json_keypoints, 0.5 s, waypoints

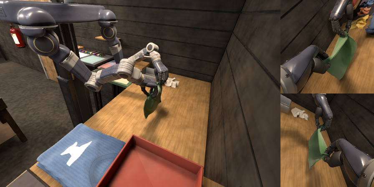R 487 32 1064, 9 15 -99, 55 82 17, 4, tips 14 42 122, 21 59 125, 4 63 126, -13 54 122, -28 56 109. L 488 197 1063, 14 -11 -98, -79 58 -18, 2, tips 16 -43 121, 21 -61 125, 4 -60 125, -12 -55 122, -28 -57 110. Base. Camera 701 -535 1469, -36 75 -55, 89 46 5
{"right": {"points": [476.1, 14.3, 1181.9, 480.2, 22.3, 1061.7, 493.3, 41.9, 1065.8], "thumb": [14.2, 42.1, 121.8], "index": [20.9, 59.1, 125.1], "middle": [4.3, 62.8, 126.2], "ring": [-12.8, 54.4, 121.6], "little": [-27.8, 56.0, 109.5]}, "left": {"points": [471.7, 209.7, 1181.3, 479.6, 203.5, 1061.2, 497.4, 190.5, 1065.1], "thumb": [16.1, -43.3, 121.0], "index": [20.6, -60.9, 125.4], "middle": [3.9, -60.4, 124.9], "ring": [-12.5, -55.3, 121.6], "little": [-27.7, -56.8, 109.6]}, "base": [0.0, 0.0, 0.000]}

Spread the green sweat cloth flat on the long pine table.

{"right": {"points": [531.6, 15.2, 1178.3, 539.5, 27.3, 1058.7, 550.8, 43.2, 1062.8], "thumb": [17.2, 53.1, 117.6], "index": [20.3, 48.5, 121.2], "middle": [4.2, 54.8, 122.8], "ring": [-12.8, 54.1, 121.5], "little": [-27.7, 56.9, 109.5]}, "left": {"points": [524.2, 217.3, 1178.5, 535.8, 208.7, 1059.0, 551.7, 197.3, 1063.0], "thumb": [16.6, -51.8, 117.6], "index": [20.3, -50.4, 122.2], "middle": [4.5, -56.0, 122.9], "ring": [-12.5, -55.0, 121.5], "little": [-27.6, -57.3, 109.6]}, "base": [-0.1, -0.2, 0.000]}
